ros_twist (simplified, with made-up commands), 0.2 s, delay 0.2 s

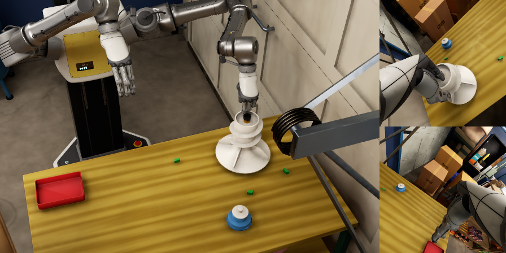R 614 11 528, 0 0 -100, 100 0 0, 104, tips 9 -10 133, 25 112 135, 7 113 135, -11 113 131. L 561 458 230, -21 4 -98, -96 16 21, 22, tips 14 -22 134, 17 -74 135, 7 -47 80, -11 -43 71. Base. Camera 1828 -244 1544, -66 26 -70, 35 94 1

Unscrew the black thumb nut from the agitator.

right_twist: {linear: {x: 0.000, y: 0.000, z: 0.000}, angular: {x: 0.00, y: 0.00, z: 0.00}}
right_gripper: {position: 0.104}
right_thumb: {thumb_x: 0.000, thumb_y: 0.000, thumb_z: 0.000}
right_index: {index_x: 0.000, index_y: 0.000, index_z: 0.000}
right_middle: {middle_x: 0.000, middle_y: 0.000, middle_z: 0.000}
right_ring: {ring_x: 0.000, ring_y: 0.000, ring_z: 0.000}
left_twist: {linear: {x: 0.055, y: -0.001, z: 0.002}, angular: {x: 0.00, y: 0.03, z: -0.12}}
left_gripper: {position: 0.024}
left_thumb: {thumb_x: 0.000, thumb_y: 0.000, thumb_z: 0.000}
left_index: {index_x: -0.003, index_y: -0.008, index_z: 0.006}
left_middle: {middle_x: 0.000, middle_y: 0.000, middle_z: 0.000}
left_ring: {ring_x: 0.000, ring_y: 0.000, ring_z: 0.000}
cmd_vel: {linear: {x: 0.000, y: 0.000}, angular: {z: 0.00}}
